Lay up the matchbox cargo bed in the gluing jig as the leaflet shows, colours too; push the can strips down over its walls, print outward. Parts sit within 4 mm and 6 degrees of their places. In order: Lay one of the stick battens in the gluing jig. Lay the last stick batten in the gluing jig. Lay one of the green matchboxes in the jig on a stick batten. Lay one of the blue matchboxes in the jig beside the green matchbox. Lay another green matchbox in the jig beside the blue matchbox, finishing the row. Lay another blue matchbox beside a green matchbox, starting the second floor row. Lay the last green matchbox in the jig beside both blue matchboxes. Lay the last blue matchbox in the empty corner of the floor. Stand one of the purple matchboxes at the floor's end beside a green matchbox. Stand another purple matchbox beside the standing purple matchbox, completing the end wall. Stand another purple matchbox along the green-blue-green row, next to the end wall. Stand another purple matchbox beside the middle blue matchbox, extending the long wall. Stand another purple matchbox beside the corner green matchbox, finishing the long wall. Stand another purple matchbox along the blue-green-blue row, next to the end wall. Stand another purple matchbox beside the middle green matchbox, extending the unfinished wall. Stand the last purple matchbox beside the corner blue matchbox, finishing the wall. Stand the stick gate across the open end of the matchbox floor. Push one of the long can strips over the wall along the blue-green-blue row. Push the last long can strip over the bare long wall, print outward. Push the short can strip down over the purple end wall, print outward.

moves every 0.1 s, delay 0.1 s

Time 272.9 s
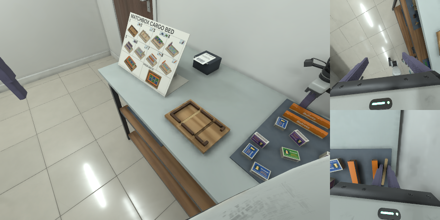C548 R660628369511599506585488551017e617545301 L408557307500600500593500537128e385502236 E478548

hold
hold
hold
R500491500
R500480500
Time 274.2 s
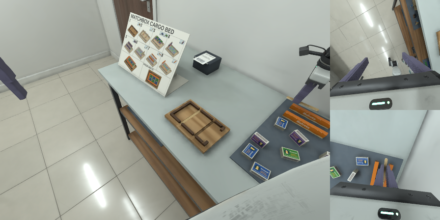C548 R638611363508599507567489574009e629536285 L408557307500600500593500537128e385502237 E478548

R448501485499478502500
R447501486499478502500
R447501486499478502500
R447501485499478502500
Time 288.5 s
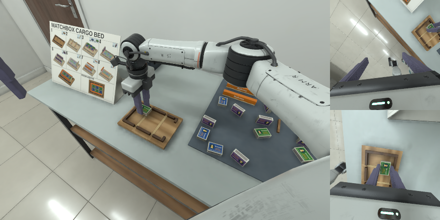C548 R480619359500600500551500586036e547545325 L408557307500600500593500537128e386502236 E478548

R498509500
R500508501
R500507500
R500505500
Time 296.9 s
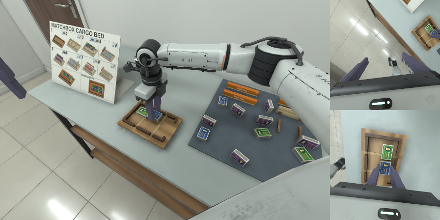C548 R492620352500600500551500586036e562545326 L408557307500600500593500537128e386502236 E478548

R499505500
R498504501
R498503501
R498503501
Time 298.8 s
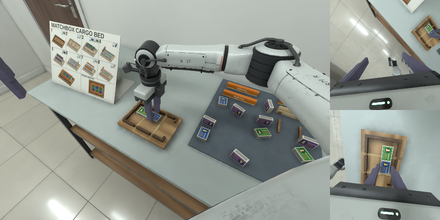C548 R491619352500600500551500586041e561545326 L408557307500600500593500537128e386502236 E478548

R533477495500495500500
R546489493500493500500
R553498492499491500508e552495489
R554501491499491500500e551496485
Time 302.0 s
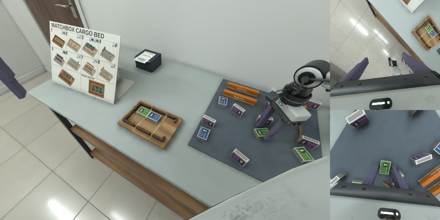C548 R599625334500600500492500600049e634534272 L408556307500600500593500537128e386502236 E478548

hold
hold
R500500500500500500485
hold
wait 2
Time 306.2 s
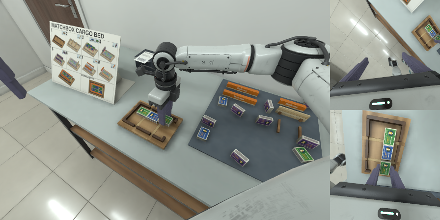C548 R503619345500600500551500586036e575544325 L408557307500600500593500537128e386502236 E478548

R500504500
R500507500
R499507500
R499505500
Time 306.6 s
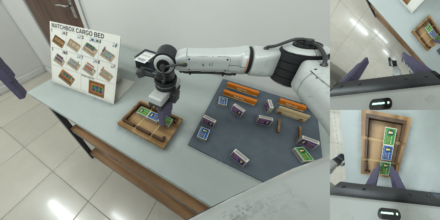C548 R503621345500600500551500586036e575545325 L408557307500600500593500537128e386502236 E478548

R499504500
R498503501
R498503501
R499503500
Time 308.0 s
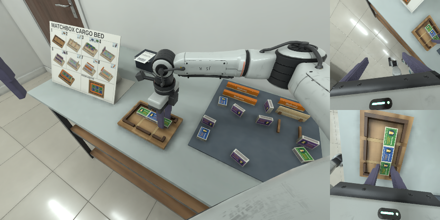C548 R502624345500600500551500586041e574546325 L408557307500600500593500537128e386502236 E478548

R509475498
R518473495
R531482490500499500500
R543493486
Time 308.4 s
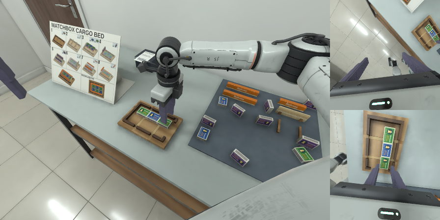C548 R505615345499600500551500586041e579542324 L408557307500600500593500537128e386502236 E478548

R548499486499498499500
R548501486499498499523
R546502486500498500500
R543506486500498500500
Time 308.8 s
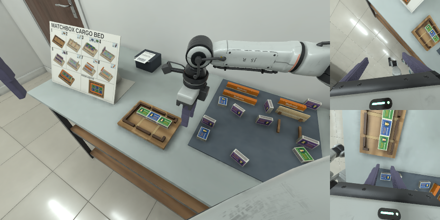C548 R526612338500600500549500587041e598540316 L408557307500600500593500537128e385502236 E478548

R532516490
R518525494
R507524498
R502518500e498503501
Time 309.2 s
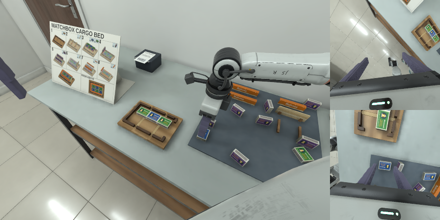C548 R540618334499600500547500588064e610542308 L408557307500600500593500537128e385502236 E478548

R500510500e498498502
Re499498501
hold
hold
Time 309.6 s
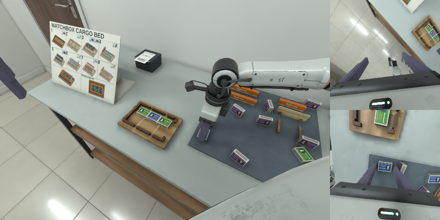C548 R541623334500600500547500588064e610542308 L408557307500600500593500537128e386502236 E478548

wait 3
R500504500
R500507500
R500508500
R499507500500499500500
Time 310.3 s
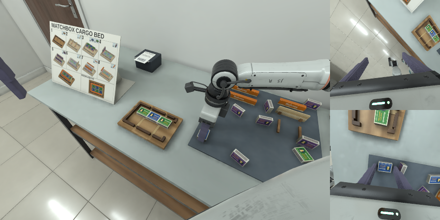C548 R541625334500600500547500588064e610542308 L408557307500600500593500537128e386502236 E478548

R499504500
hold
hold
R500500500500500500485
hold
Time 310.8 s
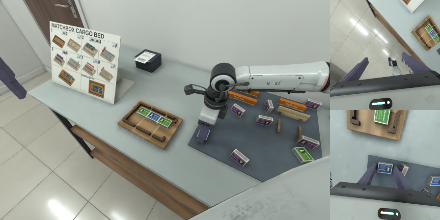C548 R540627334500600500546500589064e610543308 L408557307500600500593500537128e386502236 E478548

hold
hold
hold
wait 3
R500491500
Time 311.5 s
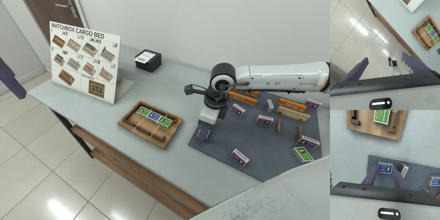C548 R540627334500600500547500589051e610543308 L408557307500600500593500537128e386502236 E478548

R500481500
R499471500
R495466501500499500500
R482471504500490500500
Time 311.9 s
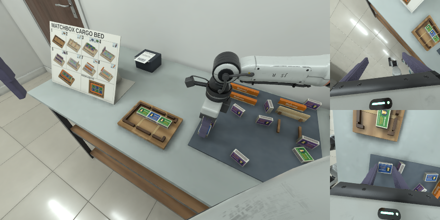C548 R540617334500600501546500589051e610541308 L408557307500600500593500537128e385502236 E478548

R469481507499480500500
R460491510499474499500
R456498511500470500500
R454500511500469500500
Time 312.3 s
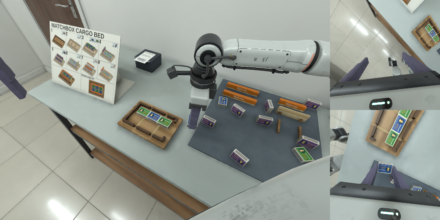C548 R526610337500600500516500599051e600539315 L408557307500600500593500537128e386502236 E478548

R455500511500469500500
R455500511501469501500e456497515
R454500511501469501500
R455500512501468501500
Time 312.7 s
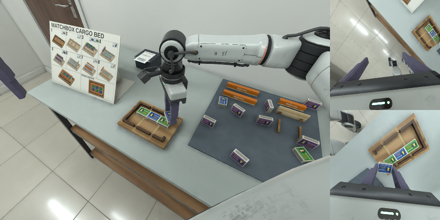C548 R505610342500600500468500595051e581539324 L408557307500600500593500537128e386502236 E478548

R455500511500468501500
R455500511500469500500
R456502511501470500500
R463509509501475501500
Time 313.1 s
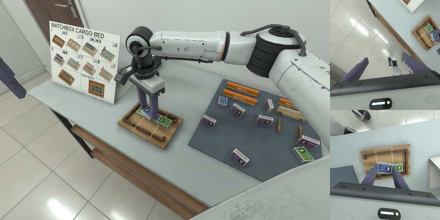C548 R485610347501600499428501569051e559539327 L408556307500600500593500537128e386502236 E478548

R472517507501482501500
R484520505501491501500
R494517503
R499510501
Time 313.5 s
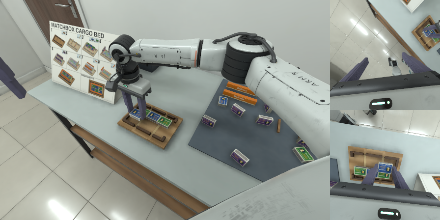C548 R475617350500600500414500551051e546542325 L408556307500600500593500537128e386502236 E478548

R500503500500500500500
hold
hold
hold
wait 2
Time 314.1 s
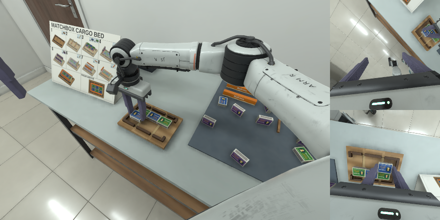C548 R475618350500600500414500551051e545543325 L408556307500600500593500537128e386502236 E478548

R500502500
R500505500500499500500
R500507500
R500508500
R500506500
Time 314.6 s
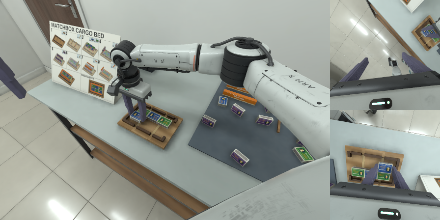C548 R475620350500600500414500551051e545544325 L408556307500600500593500537128e386502236 E478548

R501504501
R501503502
R502503503
R501503502
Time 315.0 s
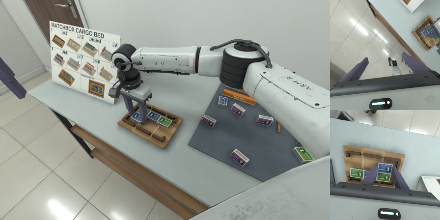C548 R475622350500600500414500551051e545545325 L408556307500600500593500537128e386502236 E478548

R500503501
R500502500
hold
hold
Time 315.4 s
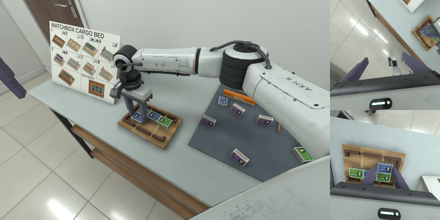C548 R475623351500600500414500551051e545546325 L408556307500600500593500537128e386502237 E478548

R500501500500500500505
hold
hold
hold
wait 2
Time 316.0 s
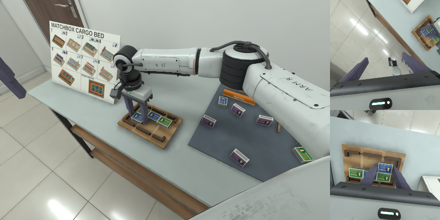C548 R475624351500600500414500551056e545546324 L408556307500600500593500537128e386502236 E478548

R500494500
R500485500
R506477498500501500500
R517473495500503500500
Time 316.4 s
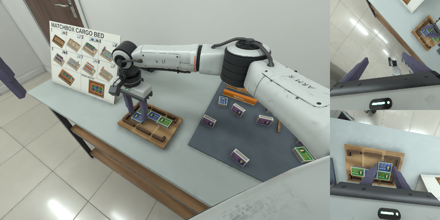C548 R475619351500600500414500551056e545544325 L408556307500600500593500537128e386502236 E478548

R532478492500505500500
R544489489500507500500
R551497487499509500508
R553500486499510500500
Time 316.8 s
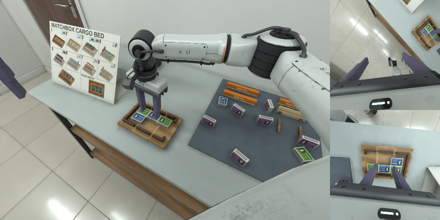C548 R491611347500600501419499558056e561540327 L408556307500600500593500537128e386502236 E478548

R553501486499510499500
R553501486499510499500
R553501486499510499500
R553501486499510500500
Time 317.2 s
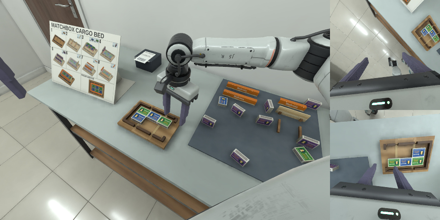C548 R514611340500600501429499570064e585540323 L408556307500600500593500537128e386502236 E478548

R553501486499509500500
R553501486499509499500
R553501486499510499500
R553500487499510499500
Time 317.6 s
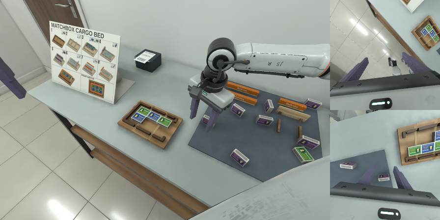C548 R535612335499600500438499578064e607539311 L408556307500600500593500537128e386502236 E478548

R553500487500509499500
R552500486500509499500
R552500486499510500500
R552500487499510500500
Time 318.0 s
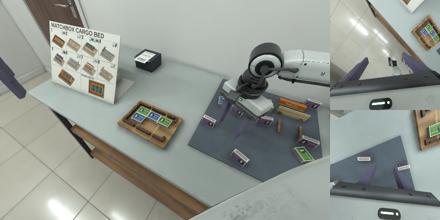C548 R561612328500600501452499588064e624537293 L408556307500600500593500537128e386502236 E478548

R553500487500509499500
R553500486500509499500
R552500486499510500500e514495452
R552500487499510500500e509499455
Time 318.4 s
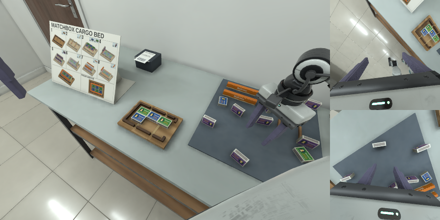C548 R585612322500600500466500594064e635534270 L408556307500600500593500537128e386502236 E478548

R552501487500509499500
R553501486500509499500
R553500486500510499500
R552501487500510499500
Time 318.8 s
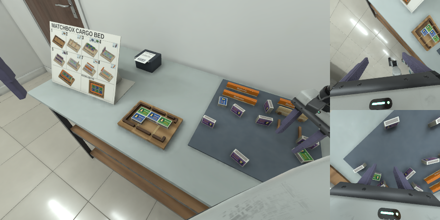C548 R605612317499600500478500597064e638532250 L408557307500600500593500537128e385502236 E478548

R544508489500508500500e498500479
R531520492500505500500e499503489
R517526496500502499500e500502499
R506524499e501501504
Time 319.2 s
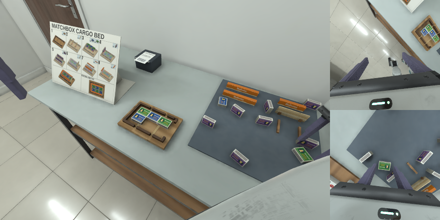C548 R625618311499600500490500600064e637532239 L408557307500600500593500537128e385502236 E478548

R501515500
R500506500
hold
hold
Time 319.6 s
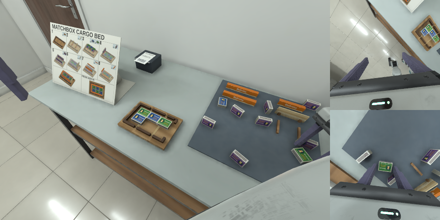C548 R626625311500600500490500599064e637533241 L408558307500600500593500537128e385502236 E478548

hold
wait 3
R500505501
R499508501500500500485
R499506501
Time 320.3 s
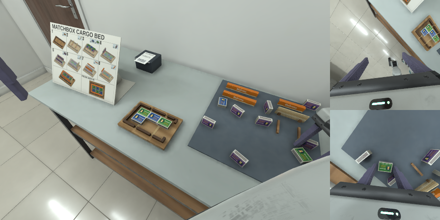C548 R626626311500600500490500599064e637533241 L408558307500600500593500537128e385502236 E478548

R500502500
hold
hold
hold
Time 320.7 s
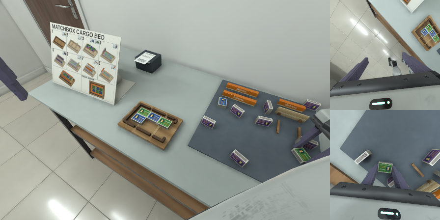C548 R626627311500600500490500599051e637533242 L408558307500600500593500537128e385502236 E478548

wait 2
R500490500
R499480500
R497469501
R493464502500499500500e499500496
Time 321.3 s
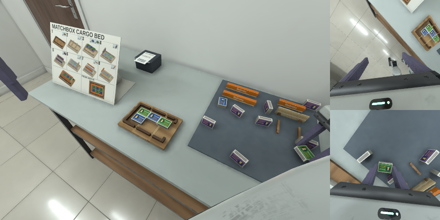C548 R625621311500600500490500599051e637532240 L408558307500600500593500537128e385502236 E478548

R477472505500496501500e500503505
R460484509500493501500e502503515
R451493511500491501500e502502524
R448498512500490501500e501503533
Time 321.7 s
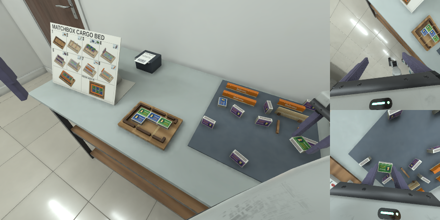C548 R613611314499600501482499598051e637533242 L408558307500600500593500537128e385503236 E478548

R446500512500489501500
R446500512501489501500
R447501511501490501500
R447500512501490501500
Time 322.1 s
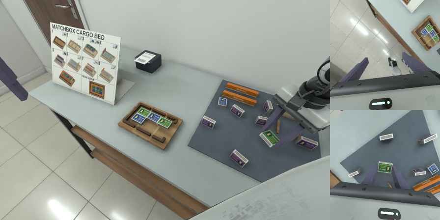C548 R589610320499600501466499594051e637534258 L408558307500600500593500537128e385502236 E478548

R447500512501489502500
R448500511501489502500
R448500511501490501500
R447500512501490501500
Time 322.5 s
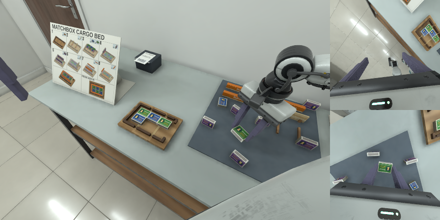C548 R566610325497600502452497587051e631535280 L408558307500600500593500537128e385502236 E478548

R447500512501490501500
R447500512501490502500e466501544
R447499512501489502500
R447499512502489501500
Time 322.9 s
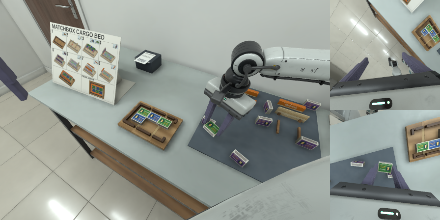C548 R542610330496600502439495579051e618537301 L408558307500600500593500537128e385502236 E478548

R447500511502490501500
R447500512502490501500
R447500512501490501500
R447500511501490501500
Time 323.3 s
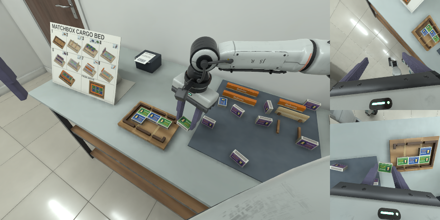C548 R518610335495600504427494568051e598538317 L408558307500600500593500537128e385502236 E478548

R448500511502489502500
R449501512502489502500
R454507511502491501500
R461513509501493501500
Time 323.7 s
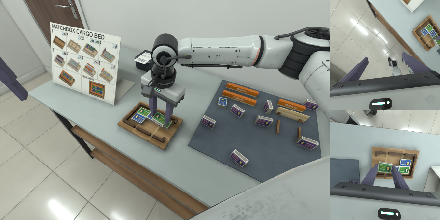C548 R495611341493600504417492555051e577539325 L408558307500600500593500537128e385502236 E478548

R477517505
R492517502501499501500
R499511501
hold
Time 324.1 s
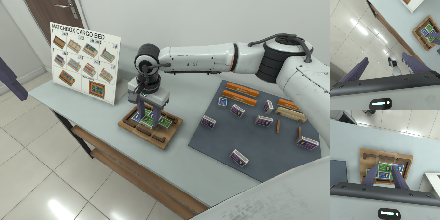C548 R487618342492600504414491551051e566543326 L408558307500600500593500537128e385502236 E478548

hold
hold
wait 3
R501503501
R501506501
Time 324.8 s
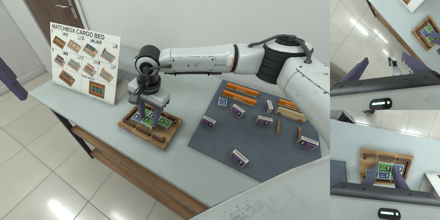C548 R487618342492600505414491551051e566543326 L408558307500600500593500537128e385502236 E478548

R501508501e500499500
R500507500
R499505501
R499504502
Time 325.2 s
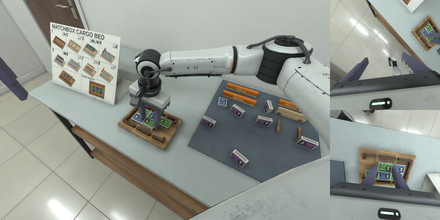C548 R487621343492600505414491551051e566544326 L408558307500600500593500537128e385502236 E478548

R499503503
R500502503
R500503502
R500504501
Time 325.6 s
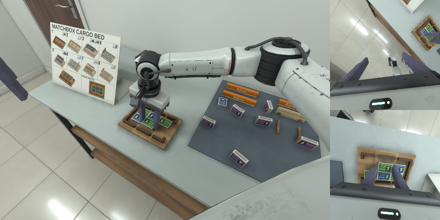C548 R487622344492600505414491551051e565544326 L408558307500600500593500537128e385502236 E478548

hold
hold
R500501500500500500505
hold
hold
